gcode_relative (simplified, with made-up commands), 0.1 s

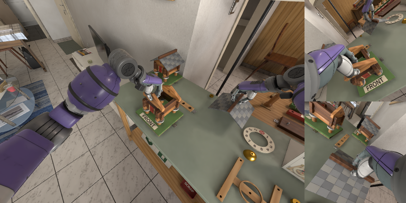R 541 -436 123, 0 0 -100, 75 66 0, 8, tips 15 34 124, 24 57 125, 6 58 125, -10 43 56. L 512 -6 183, 1 -1 -100, -62 78 -1, 11, tips 15 -33 124, 23 -59 125, 6 -58 125, -11 -43 56. Base. Head 0 48. Camera 149 0 552, 67 0 -74, 0 -100 0

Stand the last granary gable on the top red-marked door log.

T1 G91 G1 X0.0 Y0.0 Z0.0 A0.0 B0.0 C0.0 S0.0
T1 M100 (thumb) 0.0 1.2 0.1
T2 G91 G1 X0.0 Y0.0 Z0.0 A0.0 B0.0 C0.0 S0.0
